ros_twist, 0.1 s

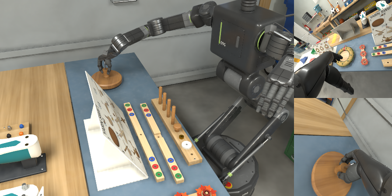R 546 -447 73, 1 0 -100, 48 -88 0, 21, tips 16 28 125, 24 64 125, 6 65 126, -10 42 57, -22 42 51. L 362 464 384, 0 0 -100, -96 -29 0, 96, tips 15 12 123, 21 -106 124, 4 -106 125, -13 -107 122, -28 -104 102. Base. Camera 990 866 852, -39 -72 -58, -88 47 0

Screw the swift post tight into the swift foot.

right_twist: {linear: {x: 0.011, y: 0.008, z: -0.001}, angular: {x: 0.06, y: -0.01, z: 0.56}}
right_gripper: {position: 0.006}
right_thumb: {thumb_x: -0.009, thumb_y: -0.062, thumb_z: 0.020}
right_index: {index_x: 0.009, index_y: 0.038, index_z: 0.017}
right_middle: {middle_x: 0.004, middle_y: 0.056, middle_z: 0.020}
right_ring: {ring_x: 0.000, ring_y: 0.000, ring_z: 0.000}
right_little: {little_x: 0.000, little_y: 0.000, little_z: 0.000}
left_twist: {linear: {x: 0.004, y: 0.002, z: -0.002}, angular: {x: 0.00, y: 0.00, z: 0.00}}
left_gripper: {position: 0.096}
left_thumb: {thumb_x: 0.000, thumb_y: 0.000, thumb_z: 0.000}
left_index: {index_x: 0.000, index_y: 0.000, index_z: 0.000}
left_middle: {middle_x: 0.000, middle_y: 0.000, middle_z: 0.000}
left_ring: {ring_x: 0.000, ring_y: 0.000, ring_z: 0.000}
left_little: {little_x: 0.000, little_y: 0.000, little_z: 0.000}
cmd_vel: {linear: {x: 0.000, y: 0.000}, angular: {z: 0.00}}
